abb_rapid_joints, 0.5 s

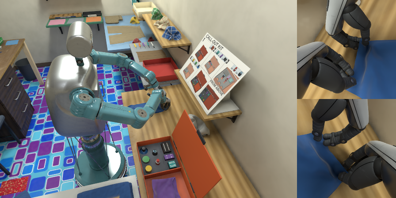R joints 71 11 -82 69 46 -56 37, 579 5 14, -7 -3 -100, 88 47 -8, 0, tips 17 45 122, 23 56 124, 4 55 124. L joints 71 28 -81 83 51 -54 31, 569 93 22, -7 3 -100, -87 49 8, 3, tips 16 -37 124, 21 -56 125, 4 -55 125. Torso joints 296. Base. Camera 234 -949 1012, 17 73 -66, 97 -23 0
T_ROB_R: MoveAbsJ [71.0,10.7,-81.9,68.7,46.0,-55.6,36.6], vmax, fine, tool0;
T_ROB_R: g_MoveTo 0.0;
T_ROB_R: Set_thumb [17.2,45.1,121.8];
T_ROB_R: Set_index [22.7,56.5,124.3];
T_ROB_R: Set_middle [3.7,55.1,123.8];
T_ROB_L: MoveAbsJ [70.6,28.4,-81.3,83.0,51.0,-53.8,31.3], vmax, fine, tool0;
T_ROB_L: g_MoveTo 3.4;
T_ROB_L: Set_thumb [15.6,-37.0,124.0];
T_ROB_L: Set_index [21.0,-55.9,124.9];
T_ROB_L: Set_middle [3.5,-54.7,125.1];
Set_torso [296.4];
Set_base [0.0,0.0,0.0];

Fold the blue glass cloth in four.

T_ROB_R: MoveAbsJ [70.9,10.6,-82.0,68.4,46.0,-55.5,36.5], vmax, fine, tool0;
T_ROB_R: Set_thumb [18.2,64.5,112.4];
T_ROB_R: Set_index [20.3,40.5,117.3];
T_ROB_R: Set_middle [4.4,49.8,121.4];
T_ROB_L: MoveAbsJ [70.2,34.1,-81.6,89.1,57.5,-47.6,16.9], vmax, fine, tool0;
T_ROB_L: g_MoveTo 25.4;
T_ROB_L: Set_thumb [15.3,-26.2,124.2];
T_ROB_L: Set_index [21.2,-67.5,124.9];
T_ROB_L: Set_middle [4.3,-67.8,125.1];
Set_base [0.0,-0.1,0.0];
